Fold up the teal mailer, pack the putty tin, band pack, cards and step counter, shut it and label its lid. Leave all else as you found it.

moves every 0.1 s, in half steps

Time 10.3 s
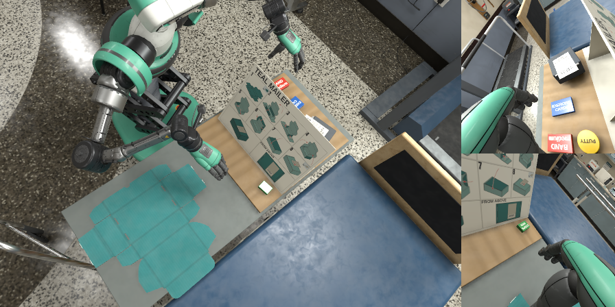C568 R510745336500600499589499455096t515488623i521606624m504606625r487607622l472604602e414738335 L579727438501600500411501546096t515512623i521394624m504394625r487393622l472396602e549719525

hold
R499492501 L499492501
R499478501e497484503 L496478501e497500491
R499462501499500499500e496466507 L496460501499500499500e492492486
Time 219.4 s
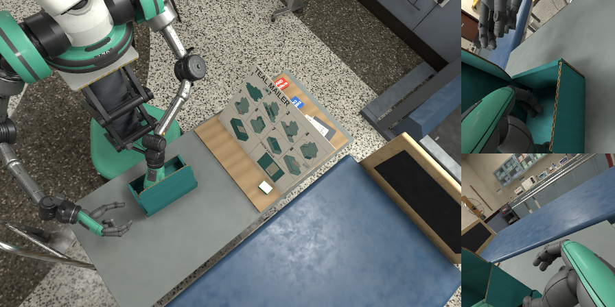C568 R441752290583534543546500411049t515515624i524579626m507579625r490541564l478540558e333740354 L464780319524597491526503597048t515484624i524421625m506421625r490460565l478460558e489735426

Li500500501
Rr500499501l501500501
R502502499r500499501 Lt501501500
L511520504
R493494501492498509500 L508514501t500506500i499494501m500494500
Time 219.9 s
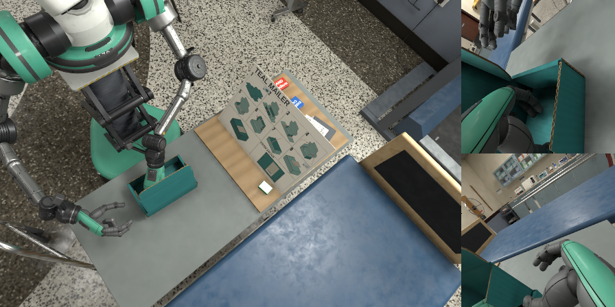C568 R441752290583534544546500411049t515515624i524579626m507579625r490540566l479540559e334740354 L464780319524597491526503597049t515486624i524421625m506421625r490460566l479461559e489735426

R477478503477494526500 L506504498502500499500t500511500i499487501m500488500
R465466507466492537500 L506476498500500497500t500514500i499479500m500485500
R462462510461492541500 L506430501502498493500i499479499
R460460511461492541500 L501396512503498490500t500506500i500493499e525466486
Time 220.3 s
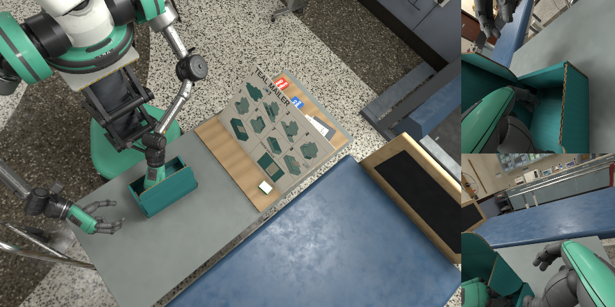C568 R435747291570561536551492414049t515515624i524579626m507579625r490540566l479540559e323728349 L465774319526596491525502597079t515499624i523402625m506407625r490460566l479461559e490733425

R460462514461492541500 L495394529503500490500i501503500e529466495
R470470511471492531500 L501410553503498500500i501506500
R487484505485496514500 L521430575506496518500
R498498501 L542448586509496531500
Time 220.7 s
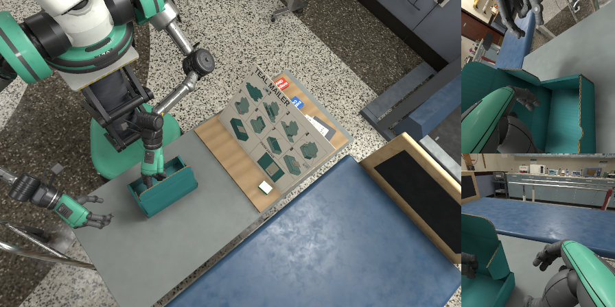C568 R428742293554581524557486419049t515515624i524579626m507579625r490540566l479540559e316715346 L466754330524597493524501597081t515501624i524405625m506405625r490460566l479461559e498729429

L556456591510496538500
L563458587506494533500
L570454580503492523500
L577450572498492514500
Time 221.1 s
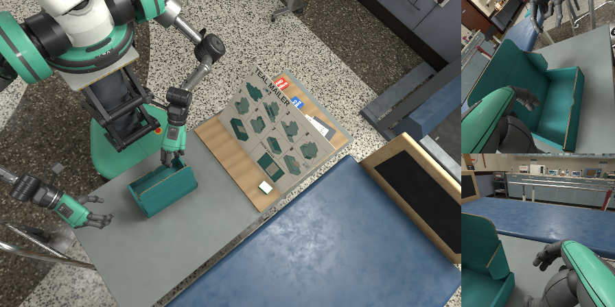C568 R428742293554581524557486419049t515515624i524579626m507579626r490540566l479540559e316715346 L478744348503600497520503598081t515501624i524405625m506405625r490460566l479461559e507728448

L581448564493492508500
L584448561492492503500
L585448560491490502500
L584448559491490502500
